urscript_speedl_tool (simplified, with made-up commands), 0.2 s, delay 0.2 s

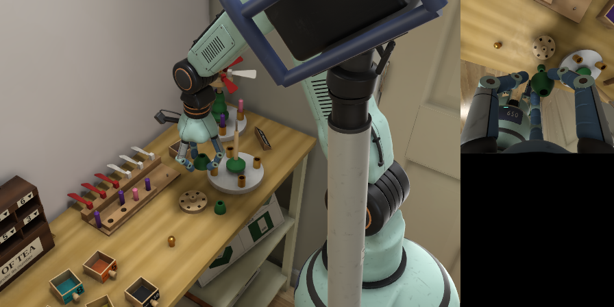R -66 864 965, 0 100 -1, 70 1 72, 39, tips 0 -25 145, 27 12 146, -26 11 145. Base. Camera 1815, 1 65 76, 100 -1 0

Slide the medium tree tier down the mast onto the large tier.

speedl(in_tool([0.042, 0.196, -0.087, 0.02, 0.00, 0.08]), a=5)
rq_move(212)
set_thumb([0.000, 0.000, 0.000])
set_index([0.000, 0.000, 0.000])
set_middle([0.000, 0.000, 0.000])
set_base([0.000, 0.000, 0.00])
